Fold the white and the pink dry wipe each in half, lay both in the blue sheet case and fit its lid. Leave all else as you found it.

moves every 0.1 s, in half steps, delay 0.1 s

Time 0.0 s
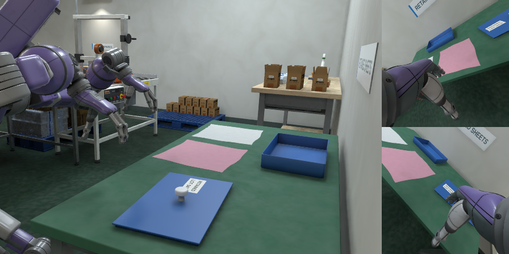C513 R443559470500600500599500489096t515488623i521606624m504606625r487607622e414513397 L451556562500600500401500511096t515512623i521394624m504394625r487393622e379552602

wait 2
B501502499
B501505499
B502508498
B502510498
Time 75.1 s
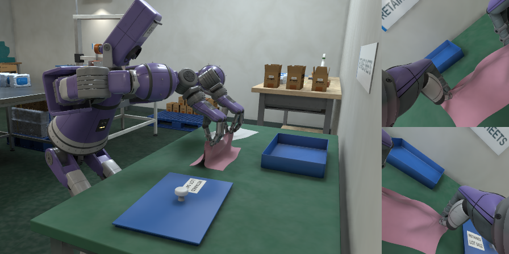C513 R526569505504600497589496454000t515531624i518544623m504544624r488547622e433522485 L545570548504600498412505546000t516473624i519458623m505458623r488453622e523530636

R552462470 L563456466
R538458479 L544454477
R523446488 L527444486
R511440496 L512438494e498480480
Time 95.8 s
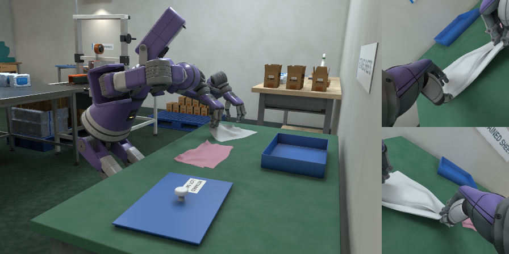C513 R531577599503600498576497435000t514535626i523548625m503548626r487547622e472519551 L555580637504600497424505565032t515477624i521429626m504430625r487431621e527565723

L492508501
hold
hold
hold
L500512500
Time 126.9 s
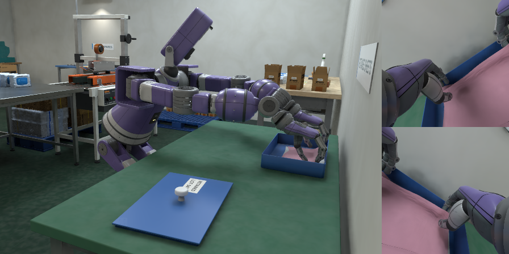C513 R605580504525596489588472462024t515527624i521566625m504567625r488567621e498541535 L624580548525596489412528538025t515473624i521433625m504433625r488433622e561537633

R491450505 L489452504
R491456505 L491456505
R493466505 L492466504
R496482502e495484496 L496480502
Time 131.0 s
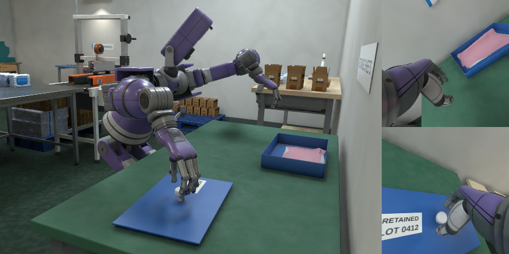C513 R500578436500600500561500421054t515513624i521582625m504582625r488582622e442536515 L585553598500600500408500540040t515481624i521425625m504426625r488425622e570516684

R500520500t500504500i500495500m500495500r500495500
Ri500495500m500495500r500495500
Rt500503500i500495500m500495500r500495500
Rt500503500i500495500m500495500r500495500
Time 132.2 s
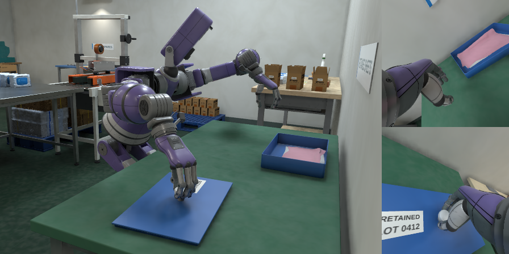C513 R500581436500600500561500421029t515523625i521569626m504566626r488564622e441538514 L585553598500600500408500540040t515481624i521425625m504426625r488425622e570516684

Rt501515496i499490498m500496498
Rt501517496m500495498
Rt501517495i500490497m500494498
Rt501518495i500488497m501492498r500498500
Rt501519495i500487497
hold
R500498500t501520494m500492497
R502482501t501521494
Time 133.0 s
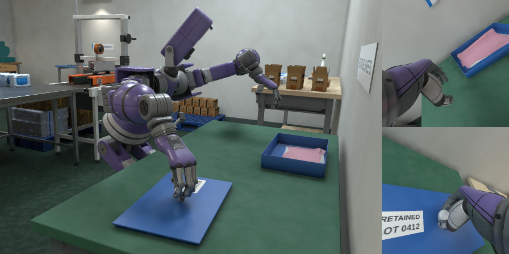C513 R500581436500600500561500421026t516525624i522566626m504566626r488560622e441538515 L585553598500600500408500540040t515481624i521425625m504426625r488425622e570516684

R503460503i499487496
R508432506t502523493i499486496e508470499
R511418509m501492497e510462503
R519412518t502525492i499485495m501491497
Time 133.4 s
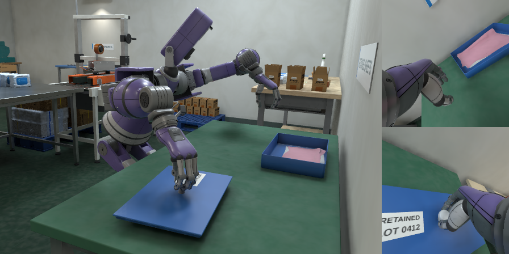C513 R501574436500600500561500421026t515526624i522566626m504566626r488560622e442535515 L585553598500600500408500540040t515481624i521425625m504426625r488425622e570516684

R529420528
R547442543
R563464559500502500500
R574486570
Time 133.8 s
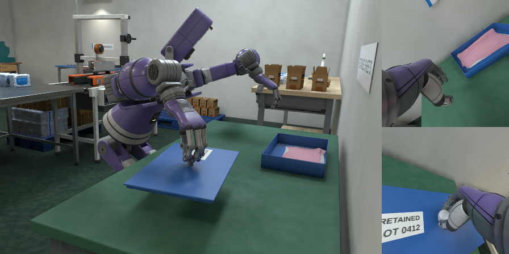C513 R507559442500600500561500421026t515526624i522566626m504566626r488560622e444528515 L585553598500600500408500540040t515481624i521425625m504426625r488425622e570516684

R581496575
R585502579502502501500e526492503
R585502579e530490504
R585500579500502500500e537488505
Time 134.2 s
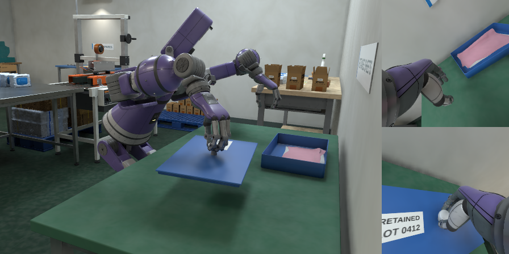C513 R523557457500600500560500420026t515526624i522566626m504566626r488560622e447528515 L585553598500600500408500540040t515481624i521425625m504426625r488425622e570516684

R585500579501502498500
R582500577
R584502578500502500500t504525492
R582500577500502500500
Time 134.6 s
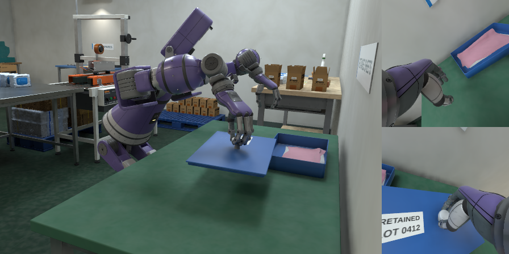C513 R541557473500600500559500419026t515526624i522566626m504566626r488560622e456526516 L585553598500600500408500540040t515481624i521425625m504426625r488425622e570516684

R582500577e565488519
R584500581500502500500e571484524
R582500579500502500500
R584500578500502500500
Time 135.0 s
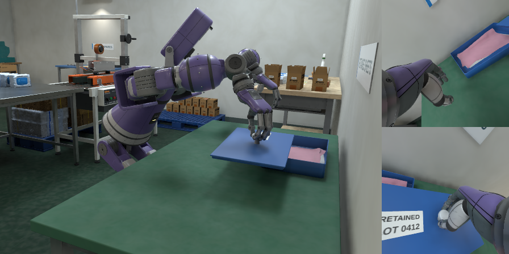C513 R558558490500600500557500418025t516526624i522566626m504566626r488560622e470524520 L585553598500600500408500540040t515481624i521425625m504426625r488425622e570516684

R582502577500502500500
R584500578
R584500578500502500500e581492555
R582500577e579490564
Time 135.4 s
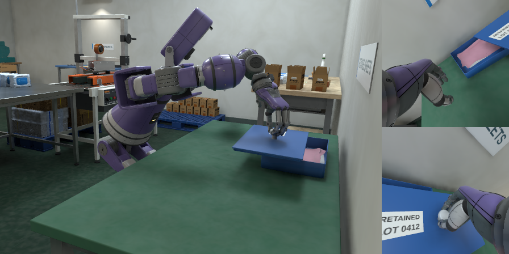C513 R575558506500600500556501417025t516526624i522566626m504566626r488560622e487523528 L585553598500600500408500540040t515481624i521425625m504426625r488425622e570516684

R581500575498502499500e579494571
R571504568e572502571
R560508556500502500500e557502569
R552518547e548512565
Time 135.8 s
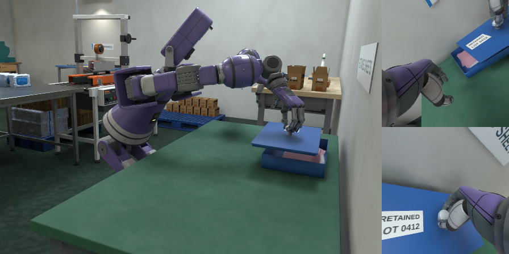C513 R592559521499600500555500417025t516526624i522566626m504566626r488560622e503522542 L585554598500600500408500540040t515481624i521425625m504426625r488425622e570516684

R543528540e540516555
R532534531
R524526522
R514516511
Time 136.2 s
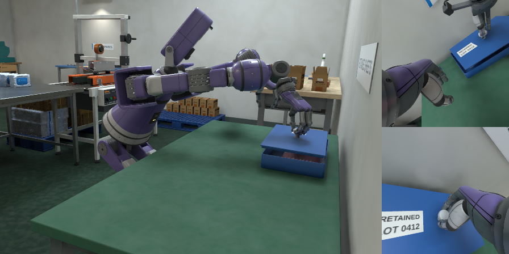C513 R601564530499600500555501416025t516526624i522566626m504566626r488560622e512525554 L585553598500600500408500540040t515481624i521425625m504426625r488425622e570515684

R505504504
hold
hold
R500504500498502499500
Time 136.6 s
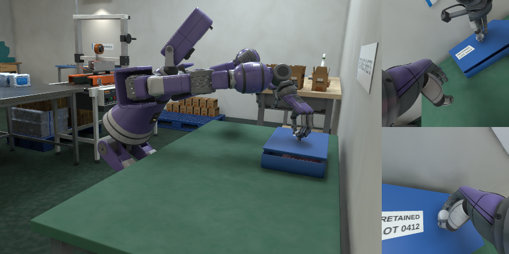C513 R603566531499600500555500416025t516526624i522566626m504566626r488560622e514526557 L585553598500600500408500540040t515481624i521425625m504426625r488425622e570516684

R501508498497504497500
R501512498
R498512499
R498514499
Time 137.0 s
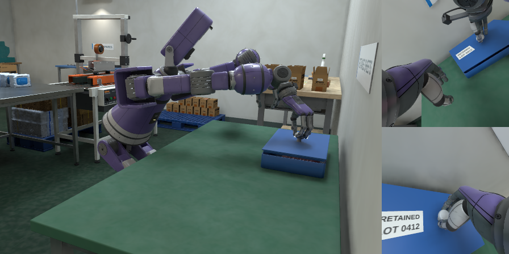C513 R603568531501600499553499415025t516526624i522566626m504566626r488560622e513527556 L585553598500600500408500540040t515481624i521425625m504426625r488425622e570516684

R500512500
R500510500
R500510500
R498510499
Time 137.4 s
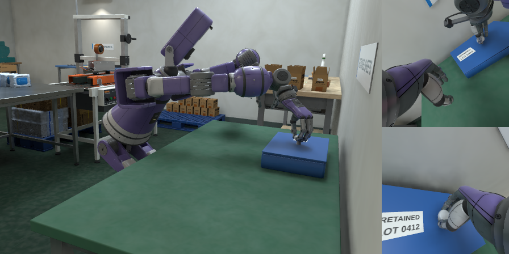C513 R603570531501600499553499415025t516526624i522566626m504566626r488560622e513528555 L585553598500600500408500540040t515481624i521425625m504426625r488425622e570516684

R500508500
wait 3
Rt501513497i499492498m500495498
R500506500t499500500i500499500m500499500
R500504500t500499500i500501500m500501500r500501500
R500502500t500499500i500502500m500502500r500502500
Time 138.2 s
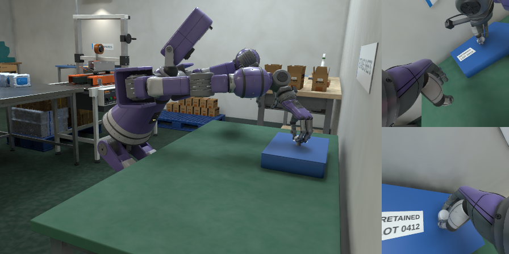C513 R603571531501600499553498415028t516524625i522567626m504566626r488560622e513529555 L585553598500600500408500540040t515481624i521425625m504426625r488425622e570516684

R500500503t500499500i500502500m500503500r500503500
R500496503t500498500i500503500m500503500r500504500
R502480501t500492500i500508500m500509500r500511500
R500462500t499488500i499512500m500513500r500517500
R497446500t499488500i499513500m500514500
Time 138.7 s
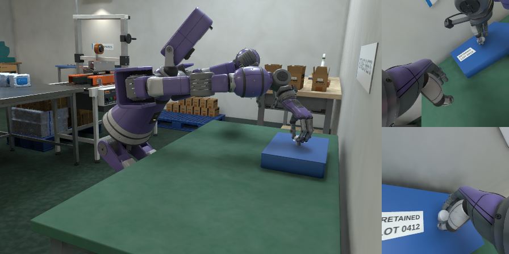C513 R603570531501600499553499415035t516521625i522571626m504571626r488565622e513528556 L585553598500600500408500540040t515481624i521425625m504426625r488425622e570516684

R494438501r500513500
R483436499r500508500
R467446499
R443454498e444466429 L500500500
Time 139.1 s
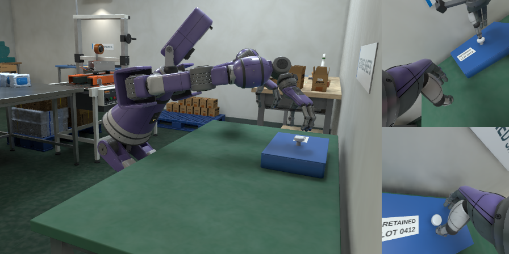C513 R601558531501600499553499415060t515510625i521584626m504585626r488583622e513522556 L585553598500600500408500540040t515481624i521425625m504426625r488425622e570516684

R423466497e425470414
R407476497
R404480497
R408480500
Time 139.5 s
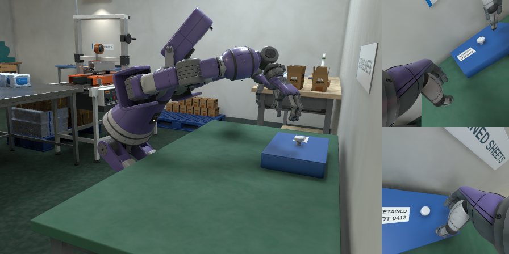C513 R587550531501600498553498415061t515509625i521584626m504585626r488585622e499517540 L585554599500600500408500540040t515481624i521425625m504426625r488425622e570516684

R414484498
R433488497
R454492499502500501500e461490479
R479496501e483492492
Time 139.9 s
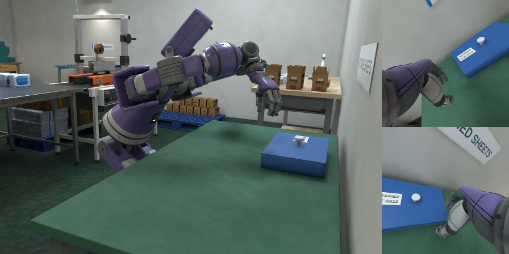C513 R570546530501600498553498415061t515509625i521584626m504585626r488585622e485515529 L585553598500600500408500540040t515481624i521425625m504426625r488425622e570516684

R492498501
hold
hold
hold
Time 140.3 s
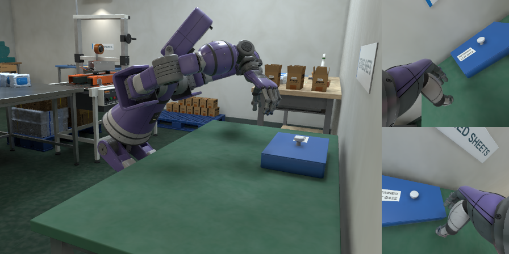C513 R567546531501600499553498415061t515509625i521584626m504585626r488585622e483514528 L585553598500600500408500540040t515481624i521425625m504426625r488425622e570516684

hold
hold
hold
hold
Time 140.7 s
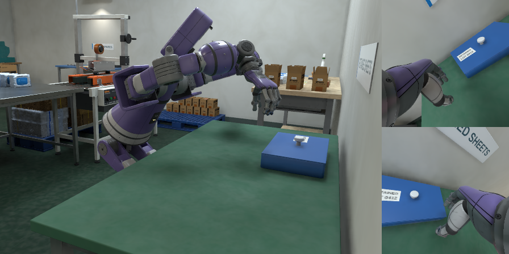C513 R567546531501600499553499415061t515509625i521584626m504585626r488585622e483514528 L585553598500600500408500540040t515481624i521425625m504426625r488425622e570516684

hold
hold
hold
hold
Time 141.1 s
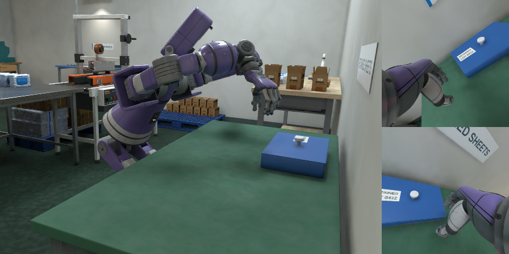C513 R567546531501600499553499415061t515509625i521584626m504585626r488585622e483514528 L585553598500600500408500540040t515481624i521425625m504426625r488425622e570516684

done
